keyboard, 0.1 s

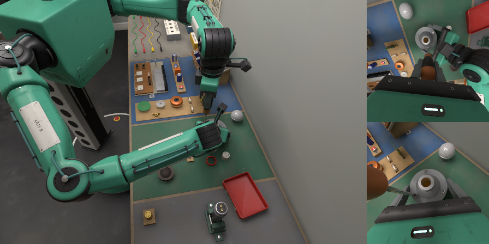R 122 644 477, 23 71 66, 94 0 -34, 98. L 83 488 474, 0 100 1, -21 1 -98, 29. Base. Camera 1497, 0 78 62, 100 0 0

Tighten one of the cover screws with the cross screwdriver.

R> x10 L> e12 x29
